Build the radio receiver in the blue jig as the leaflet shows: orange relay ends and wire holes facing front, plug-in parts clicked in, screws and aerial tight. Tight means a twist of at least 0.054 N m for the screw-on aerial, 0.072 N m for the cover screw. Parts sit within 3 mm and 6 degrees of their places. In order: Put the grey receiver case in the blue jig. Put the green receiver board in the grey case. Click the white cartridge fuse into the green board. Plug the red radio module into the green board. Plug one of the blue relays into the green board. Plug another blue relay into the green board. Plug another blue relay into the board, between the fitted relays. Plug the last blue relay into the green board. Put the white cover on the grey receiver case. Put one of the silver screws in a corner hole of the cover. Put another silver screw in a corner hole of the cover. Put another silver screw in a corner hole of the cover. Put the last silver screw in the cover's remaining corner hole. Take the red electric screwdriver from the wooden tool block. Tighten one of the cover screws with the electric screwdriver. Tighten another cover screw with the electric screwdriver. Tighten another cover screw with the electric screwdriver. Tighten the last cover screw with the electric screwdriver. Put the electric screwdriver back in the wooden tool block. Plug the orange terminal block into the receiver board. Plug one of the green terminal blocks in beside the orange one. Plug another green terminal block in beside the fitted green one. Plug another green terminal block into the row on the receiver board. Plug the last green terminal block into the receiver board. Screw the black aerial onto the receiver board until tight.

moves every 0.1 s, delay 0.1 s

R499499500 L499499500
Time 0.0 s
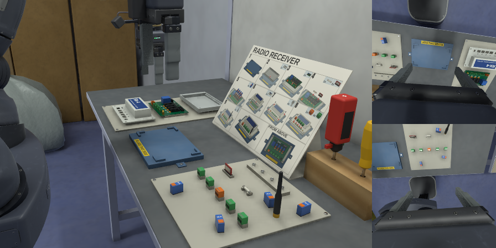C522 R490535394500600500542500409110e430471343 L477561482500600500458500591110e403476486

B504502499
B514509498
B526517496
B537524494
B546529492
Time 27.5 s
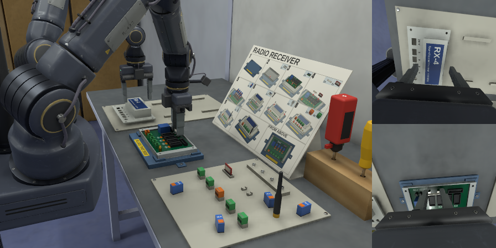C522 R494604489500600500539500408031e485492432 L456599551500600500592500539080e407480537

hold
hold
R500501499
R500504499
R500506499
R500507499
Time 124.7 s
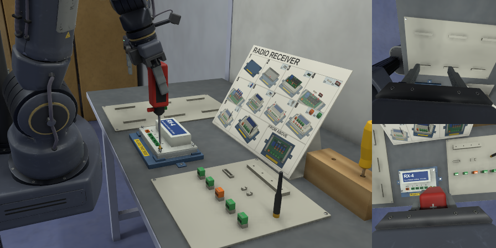C522 R486564458528595512538500408042e459471382 L460574553500600500593500538072e398474529

R499508499
R499505499
R499504499
R499505499
R499507499
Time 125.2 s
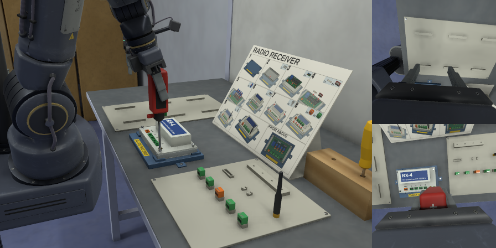C522 R485567458529595512538500408042e462472383 L460574553500600500593500538072e398474529

hold
R500507499
hold
hold
hold
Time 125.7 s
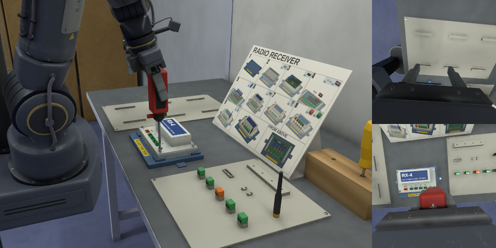C522 R485567458528595511538499408042e462472384 L460574553500600500593500538072e398474529

R500507498
hold
R500507499
R500507499
hold
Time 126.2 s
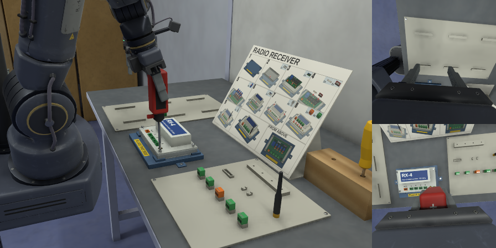C522 R485567458528595511538499408042e462472384 L460574553500600500593500538072e398474529

hold
R500507499
hold
hold
R500507498
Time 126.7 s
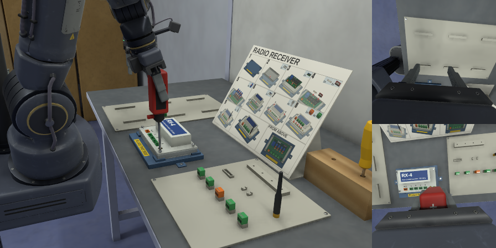C522 R486567458528595511538499408042e462472384 L460574553500600500593500538072e398474529

hold
hold
R500507499
hold
hold
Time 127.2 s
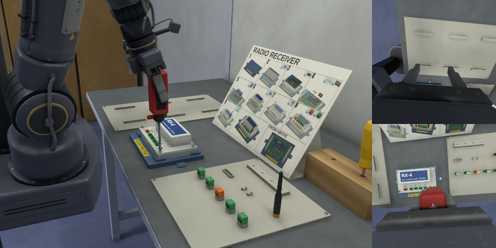C522 R485567458529595511538499408042e462472384 L460574553500600500593500538072e398474529

hold
hold
R500507498
hold
R500507498
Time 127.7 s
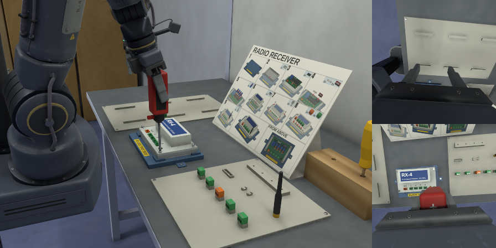C522 R486568458528595512540499408042e462472384 L460574553500600500593500538072e398474529

hold
hold
R500503498
R500500498
R500500498501499500500
R499497499501497500500
